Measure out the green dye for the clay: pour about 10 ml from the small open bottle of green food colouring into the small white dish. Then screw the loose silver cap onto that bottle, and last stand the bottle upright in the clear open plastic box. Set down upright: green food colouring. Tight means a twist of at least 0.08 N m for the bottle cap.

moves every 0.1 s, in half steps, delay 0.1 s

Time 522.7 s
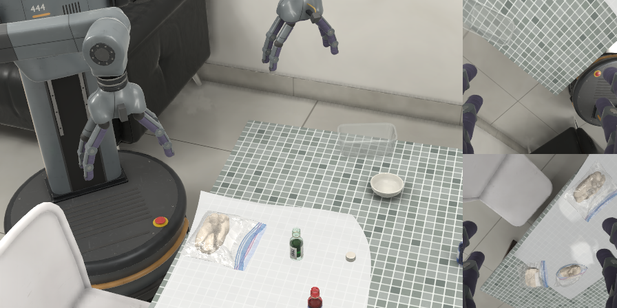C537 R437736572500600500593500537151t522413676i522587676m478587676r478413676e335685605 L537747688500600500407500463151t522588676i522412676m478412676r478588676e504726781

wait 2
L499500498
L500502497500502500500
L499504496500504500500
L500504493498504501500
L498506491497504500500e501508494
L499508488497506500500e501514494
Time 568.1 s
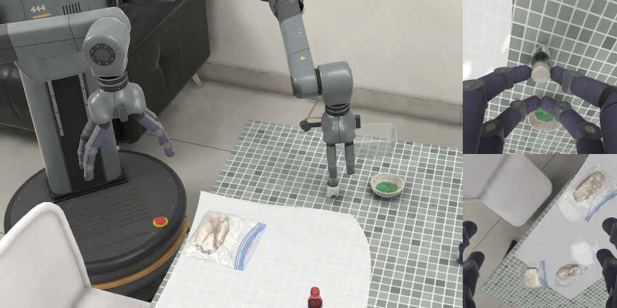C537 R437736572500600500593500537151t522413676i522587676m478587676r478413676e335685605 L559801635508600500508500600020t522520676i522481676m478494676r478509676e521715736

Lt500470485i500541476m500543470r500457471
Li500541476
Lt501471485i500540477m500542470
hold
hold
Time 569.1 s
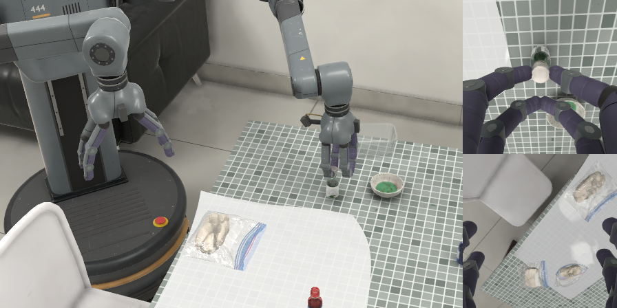C537 R437736572500600500593500537151t522413676i522587676m478587676r478413676e335685605 L558802633507600497545500589017t523518674i522482675m478495675r478507675e521715736

L489504488500592500500
L487504492500592500500
L485504494500592500500e500494503
L485504497498592501500
L484504499498592501500
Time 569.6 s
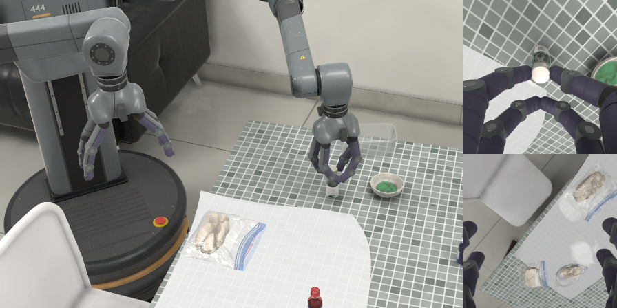C537 R437736572500600500593500537151t522413676i522587676m478587676r478413676e335685605 L555802630502600492598500521017t523518674i522482675m478495675r478507675e521715736

L485504504500592500500
L485504507500592500500
L486504508500592500500
L487504510500588500500
L490504510501572502500t499472485i501541476
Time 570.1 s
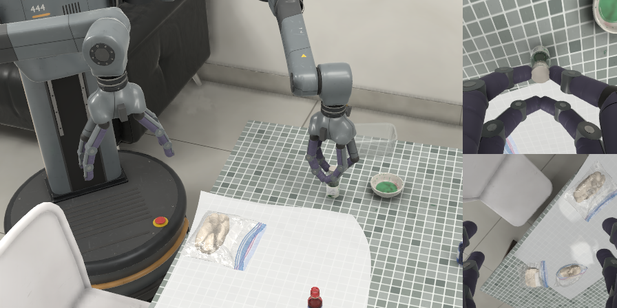C537 R437736572500600500593500537151t522413676i522587676m478587676r478413676e335685605 L550802631495600494578500437017t523518674i522482675m478495675r478507675e521715737

L493504508501552502500i501541476e500494497
L496504505500528500500i501541476
Lt500472486i501541477
Li501541477
Li501541477
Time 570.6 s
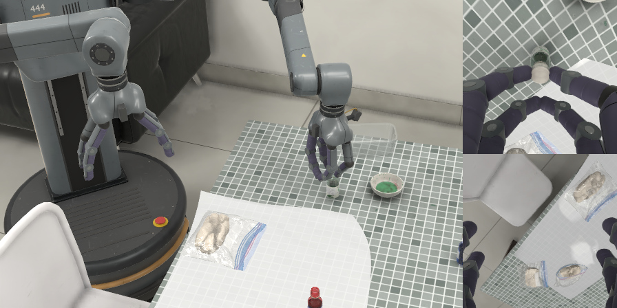C537 R437736572500600500593500537151t522413676i522587676m478587676r478413676e335685605 L549802633494600496553500415017t522518674i522482675m478495675r478507675e521714736

R501502502499500498500t500504500i500496500m500496500r500504500 L500500500i501541477
R510508513492496493500t500512500i500488500m500488500r500512500 L500490500500490503500i502541477
R519514528488492487500 L502474499498480501500i502541476
R531522544479488479500t500509500i500489500m500489500r500511500 L504456495500466500500i502541476
R538528554474484472500t500506500i500489500m500489500r500511500 L501448492500452500500i502541476
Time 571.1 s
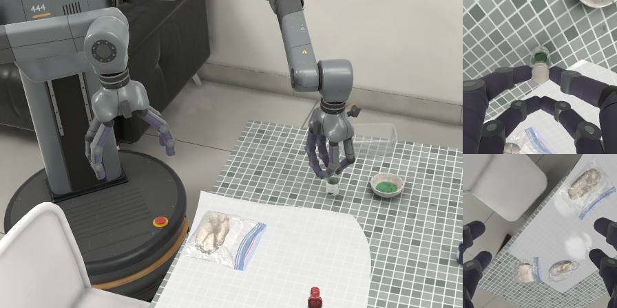C537 R441738576508599493591496540133t522424676i522576676m478576676r478424676e332686604 L550798632493600495562500422017t522518674i522482675m478495675r478507675e521714737

R542534561471482469500t500505500i500489500m500489500r500511500 L500452490500438500500i502541476
R543538563470482467500t500506500i500489500m500489500r500511500e460514497 L500458490502426499500i502541476
R546538563470482467500t500507500i500489500m500489500r500511500e468518497 L500462490502420499500i502541476
R546536563470480467500t500508500i500489500m500489500r500511500 L500462490500418500500i502541476
R546538563470480467500t500508500i500489500m500489500r500511500 L501460492500416500500i502541476
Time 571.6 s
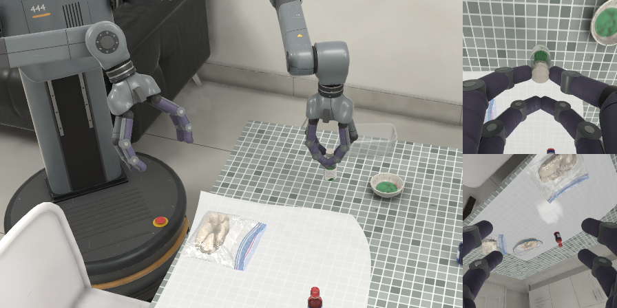C537 R454747593539587470580485558107t522434676i522560676m478560676r478440676e321690603 L550786629498600492597500477017t522518674i522482675m478495675r478507675e521712738

R544540562470482467500t500508500i500489500m500489500r500511500 L501462494501416502500i502541476
R543538560470482467500t500509500i500489500m500489500r500512500e504534495 L500466497500420500500i502541476
R544536557471482469500t500509500i500488500m500488500r500512500e511542494 L500466500500424500500i502541476
R542536556471482469500t500509500i500495500m500495500r500505500e519562495 L500464503500424500500i502541476e502490499
R543538553471484469500t500510500i500495500m500495500r500505500 L498466504500424500500i502541476e500488497
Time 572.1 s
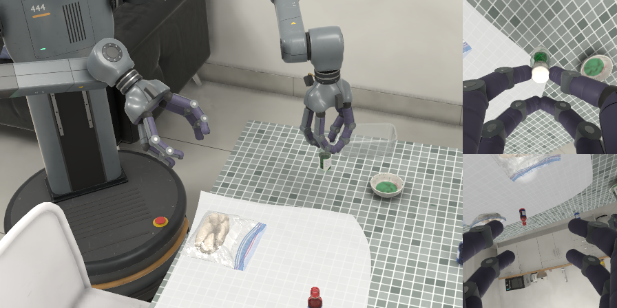C537 R467757609567561458563483576077t522447676i522543676m478543676r478457676e321701601 L550776629504600493585500552017t522518674i522482675m478495675r478507675e521711738

R543536553471484469500t500511500i500496500m500496500r500503500 L498466504500424500500i502541476
R543536553471482469500t500503499i500493499m500493499r500507499 L496466505501424502500i502541476
R544538552471482469500t500502500i500498500m500498500r500502500 L492466506501424502500i502541476
R544542552469482469500t500505499i500493499m500493499r500507499e538584517 L488468507502420499500i502541476
R549544548469482469500t500517497i500479495m500479495r500520495e540578520 L482472506502418499500i502541476
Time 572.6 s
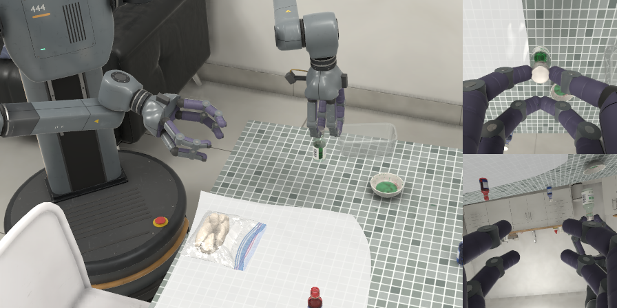C537 R480765625587528459545489588062t522457676i522538676m478538676r478462676e329722602 L549766630507600498527500596017t522518674i522482675m478495675r478507675e521709738

R551544534474484472500t500501500i500500499m500500499r500500499e541566521 L475478504500418500500i502541476
R545542516480488477500t500498501i500507501m500507501r500493501e540548520 L470486503500418500500i502541476
R536534501485490484500 L464492502501418502500i502541476
R524524495490494490500 L460494500501418502500i502541476
L459494499500418500500i502541476
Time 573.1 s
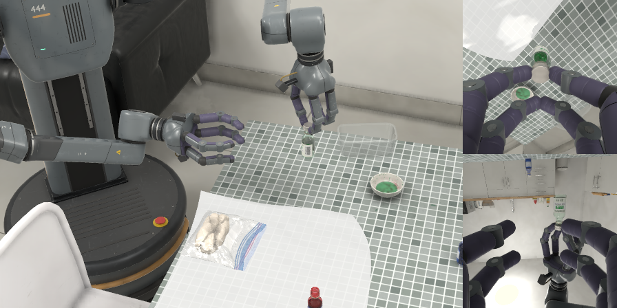C537 R492775631594501467533499594057t522461676i522537676m478537676r478463676e340738607 L541762631507600504450500587017t522518674i522482675m478495675r478507675e521709736

R503502498 L456494496500418500500i502541476e499496488
L454492495500418500500i502541476e498494491
L452492494500418500500i502541476e499496488
L454494492500418500500i502541476e499494488
L454494490500418500500i502541476e500496487
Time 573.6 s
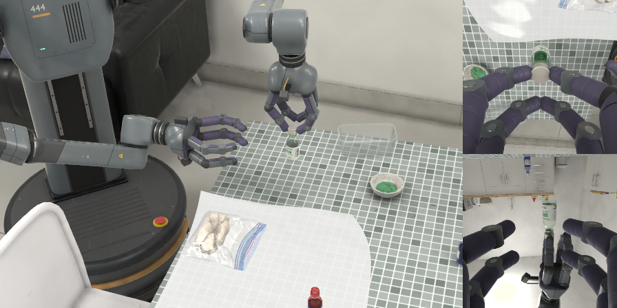C537 R493776631595500467533500595058t522461676i522538676m478538676r478462676e341739608 L528760630502600508403500525017t522518674i522482675m478495675r478507675e521708733

L453492488500420500500i502541476
L458494487501428502500i502541476
L467496490500444503500i502541476
L480496493498462501500i502541476
Li502541476
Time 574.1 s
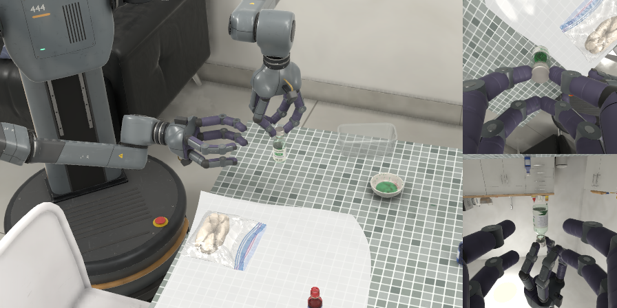C537 R493776631595500467533500595058t522461676i522538676m478538676r478462676e341739608 L517759627496600508408500461017t522518674i522482675m478495675r478507675e521708730

Li502541476
L500500500500500500500i502541476
Li502541476
Li502541476
R506500498t500505500i500495500m500495500r500505500 Li502541476
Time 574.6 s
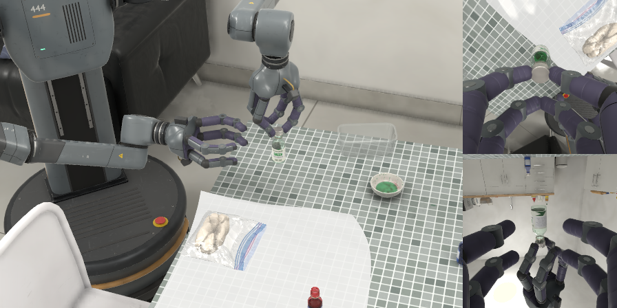C537 R493776631595500467533500595058t522461676i522538676m478538676r478462676e341739608 L517759627496600507410499457017t522518674i522482675m478495675r478507675e521708730

R521500491 Li502541476
R541498484t500505500i500495500m500495500r500505500 Li502541476
R557498479 Li502541476
R565500476t500512497i500484496m500484496r500516496e548498514 Li502541476
R563500477t500503499i500496499m500496499r500504499e549496515 Li502541476
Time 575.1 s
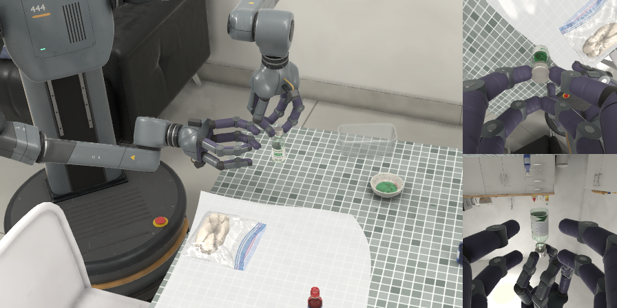C537 R503776627594500467533500594047t522467676i522533676m478533676r478467676e347739610 L517759627496600507410500457017t522518674i522482675m478495675r478507675e521708730

R554500482t500511497i500485496m500485496r500515496e541498514 Li502541476
R542500486t500496502i500507502m500507502r500494502 Li502541476
R533498487 Li502541476
R524498492 Li502541476
R514500495i500504501m500504501 Li503541476
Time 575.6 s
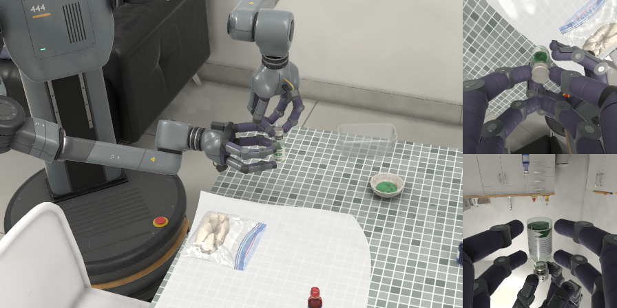C537 R516776623595500467533500595039t522470676i522529675m478529675r478472675e358739614 L517759627496600507410500457017t522518674i522482675m478495675r478507675e521708730

R506500498 Li503541476
Li503541476
Li503541476
Li503541476
Rt500506500i500495500m500495500r500505500 Li503541476
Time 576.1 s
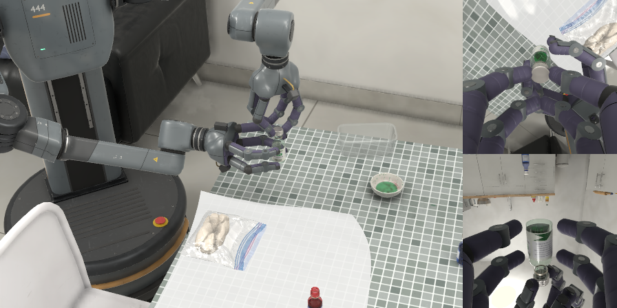C537 R518776622595500467533500595042t522469676i522531676m478531676r478470676e360740614 L517759627496600507410499457017t522518674i522482675m478495675r478507675e521708730

Li503541476
Rt500506500i500495500m500495500 Li503541476
Rt500506500i500495500m500495500r500505500 Li503541476
Rt500506500i500495500m500495500r500504500 Li503541476
Rt500503500i500495500m500495500r500504500 Li503541476
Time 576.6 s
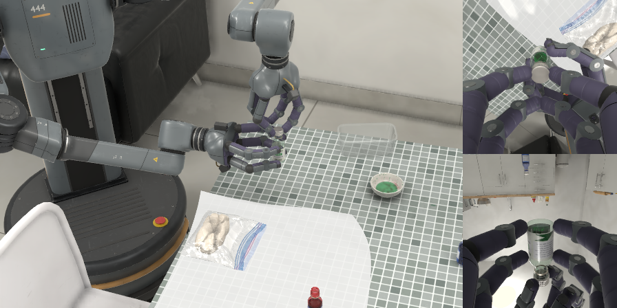C537 R518776622595500467533500595029t522477676i522525676m478525676r478476676e359739614 L517759627496600507410499457017t522518674i522482675m478495675r478507675e521708730

Rt500500499i500500499m500500499r500505500 Li503541476
Rt500507497i500492497m500493497r500506498 Li503541476
Rt500520492i500475490m500475490r500523490 Li503541476
Rt500530487i500460481m500460481r500537481 Li503541476
Rt500533484i500455476m500455476r500542477 Li503541476
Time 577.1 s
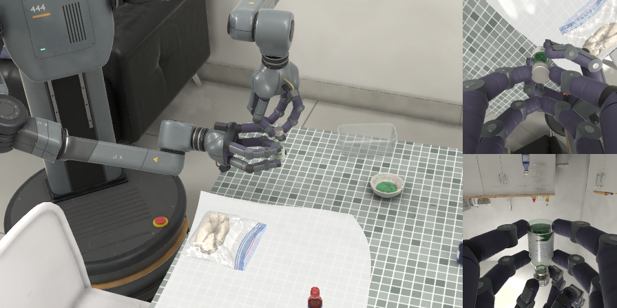C537 R518776622594500467533500594025t522480676i522524675m478523675r478479675e359739614 L517759627496600507410499457017t522518674i522482675m478495675r478507675e521708730

Li503541476
Li503541476
Li503541476
Li503541476
L501500502500508500500i503541476
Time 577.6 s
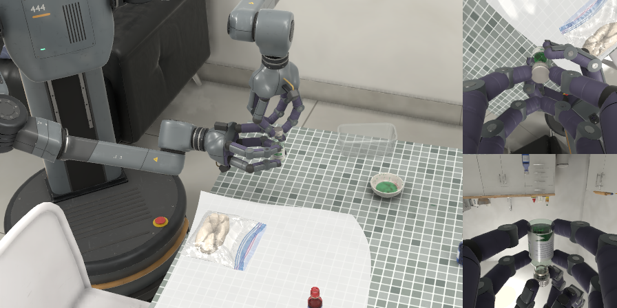C537 R518776622594500467533500594024t522480676i522523675m478523675r478480675e360739614 L517759627496600507410499457017t522518674i522482675m478495675r478507675e521708730

L504500502500526500500i503541476
L508498501500550500500i503541476
L511498502500572500500i503541476
L514500499499586498500i503541476e498496501
L516500498499590498500i503541476e500494500
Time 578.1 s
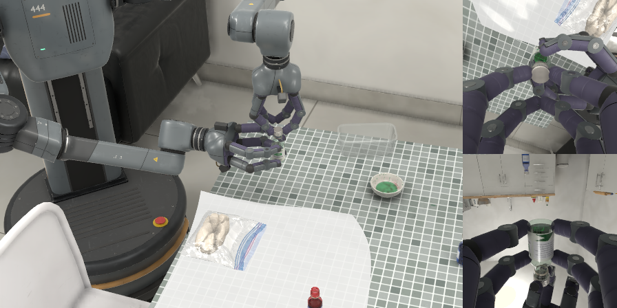C537 R518776622594500467533500594024t522480676i522523675m478523675r478480675e360739614 L519759627500600508400499501017t522518674i522482675m478495675r478507675e521708729

L515498496500590500500i503541476
L512500493500590500500i503541476
L511500492500590500500i503541476
L510500487500590500500i503541476
L508498487500590500500i503541476
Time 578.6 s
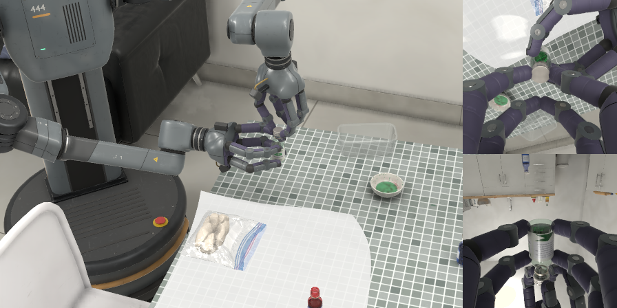C537 R518776622594500467533500594024t522480676i522523675m478523675r478480675e360739614 L523759625506600505437499578017t522518674i522482675m478495675r478507675e521708729

L505500486500592500500i503541476e498498501
L503500485500592500500i503541476e500494503
L501498484498590501500i503541476e500496503
L496498485498590501500i503541476e501502504
L495500486499590498500i503541476e500500503
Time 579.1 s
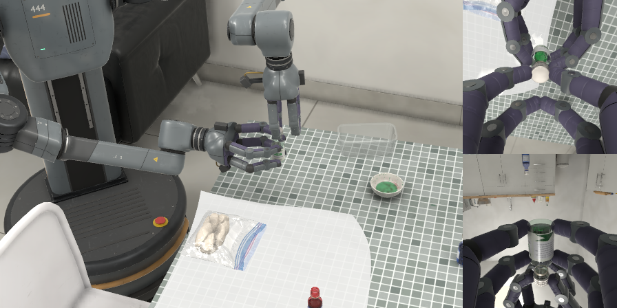C537 R518776622594500467533500594024t522480676i522523675m478523675r478480675e360739614 L524759621507600499520500598017t522518674i522482675m478495675r478507675e521708729

L492500486499590498500i503541476
L489500488500590500500i503541476
L487500490500590500500i503541476
L487498492500592500500i504541476
L486500495500582500500i504541476
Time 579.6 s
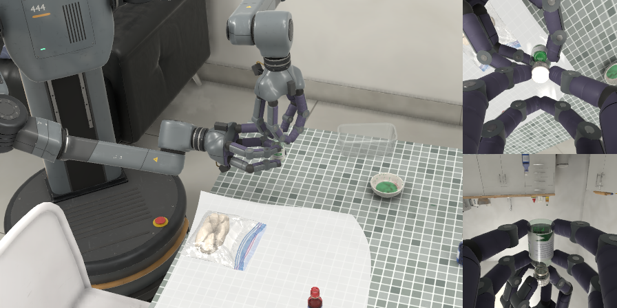C537 R518776622594500467533500594024t522480676i522523675m478523675r478480675e360739614 L521759617504600493588500548017t522518674i522482675m478495675r478507675e521708730

L490500497500564500500i504541476
L493498498500542500500i504541476
L497498500500518500500i504541476
Lt499472486i504541476
Li504541476
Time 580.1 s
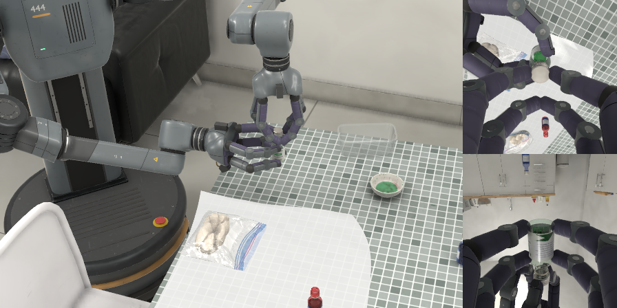C537 R518776622594500467533500594024t522480676i522523675m478523675r478480675e360739614 L519759617500600492600500507017t522518674i522482675m478495675r478507675e521709729

Li504541476
L498500501500508500500i504541476
Re499498498 L496500501500524500500i504541476e500492500
L494498499500526500500i504541476
L497498500500514500500i504541476
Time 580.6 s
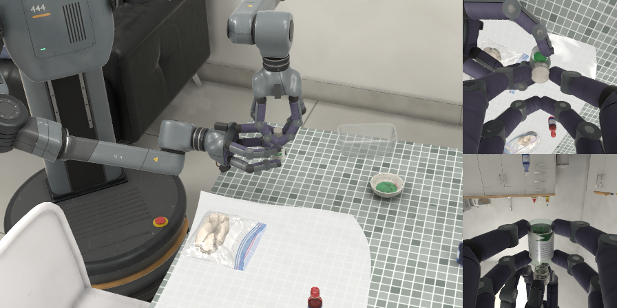C537 R518776622594500467533500594024t522480676i522523675m478523675r478480675e360739614 L519759617499600492600500496017t522518674i522482675m478495675r478507675e521708730

Li504541476
Li504541476
Li504541476
L500498500500508500500i504541476
L496498501500524500500i504541476
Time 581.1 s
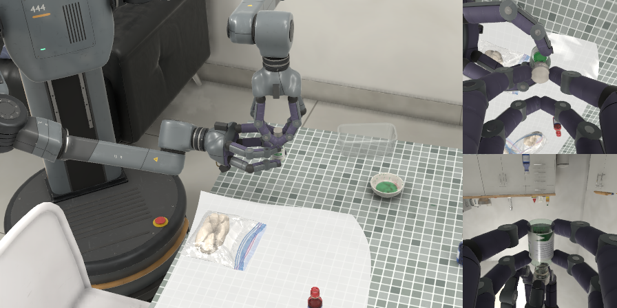C537 R518776622594500467533500594024t522480676i522523675m478523675r478480675e360739614 L518759617499600492600501492017t522518674i522482675m478495675r478507675e521708730

L496500501499528498500i504541476
L497500500499516498500i504541476
Li504541476
L500498500i504541476
Li504541476
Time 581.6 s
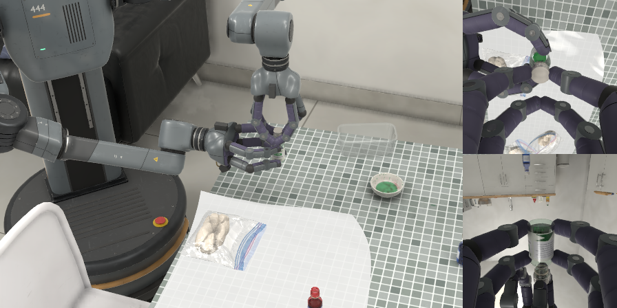C537 R518776622594500467533500594024t522480676i522523675m478523675r478480675e360739614 L518759617498600492598500478017t522518674i522482675m478495675r478507675e521708730

L498498501500508500500i504541476
L496500501500524500500i504541476
L496500501502528499500i504541476
Li504541476
L500498500500504500500i504541476
